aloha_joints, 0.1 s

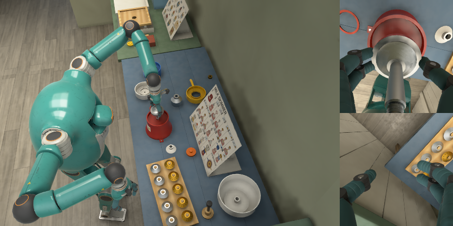R joints 101 110 -82 119 111 -92 -30, 322 -416 326, 0 1 -100, 50 87 0, 64, tips 0 -41 145, 12 40 147, -12 40 147. L joints 112 63 -110 117 -78 61 3, 395 176 185, 0 0 -100, 42 -91 0, 65, tips 0 42 145, 12 -41 146, -12 -40 146. Torso joints 485. Base. Camera 568 -881 1470, -6 63 -78, 100 5 -4
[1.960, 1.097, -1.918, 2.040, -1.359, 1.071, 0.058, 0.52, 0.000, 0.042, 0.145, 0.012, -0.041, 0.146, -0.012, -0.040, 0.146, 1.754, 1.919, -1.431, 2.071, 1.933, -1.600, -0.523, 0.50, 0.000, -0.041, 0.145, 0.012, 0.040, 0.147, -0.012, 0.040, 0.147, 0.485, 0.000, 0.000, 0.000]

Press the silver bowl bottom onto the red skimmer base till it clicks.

[1.907, 1.066, -1.946, 2.036, -1.428, 1.014, 0.092, 0.40, 0.000, 0.005, 0.134, 0.012, -0.007, 0.138, -0.012, -0.007, 0.138, 1.752, 1.918, -1.433, 2.071, 1.932, -1.598, -0.523, 0.51, 0.000, -0.041, 0.146, 0.012, 0.040, 0.146, -0.012, 0.040, 0.146, 0.486, 0.000, 0.000, 0.000]
